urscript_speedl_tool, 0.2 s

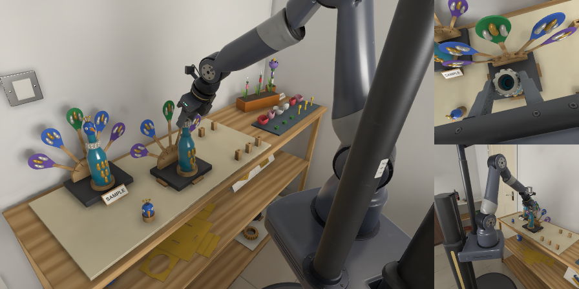R -91 397 784, -41 86 31, 60 0 80, 42. Base. Camera 625, 1 52 85, 100 -2 0

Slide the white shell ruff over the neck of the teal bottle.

speedl(in_tool([-0.013, -0.001, 0.021, 0.00, 0.00, 0.00]), a=5)
rq_move(172)
set_base([0.000, 0.000, 0.00])
